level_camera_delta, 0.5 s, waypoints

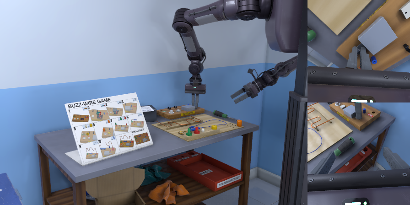R 439 371 1649, -84 54 7, 9 0 100, 110. L 228 418 1676, 0 100 0, -97 0 23, 6. Base. Camera 459, 0 23 97, 100 0 0

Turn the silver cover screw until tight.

R500500500 L500500500500616500494 B500500500
